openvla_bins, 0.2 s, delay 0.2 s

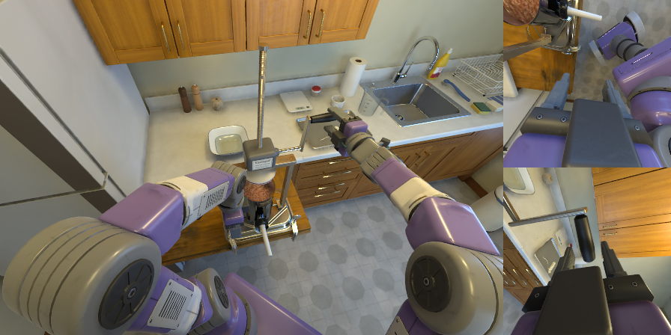R 241 -144 668, -25 -64 73, -4 -75 -67, 52. L -53 166 660, 0 63 78, 22 76 -61, 64. Camera 966, 0 -62 -78

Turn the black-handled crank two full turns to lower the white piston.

124 119 139 127 127 130 119 128 128 128 128 128 128 174
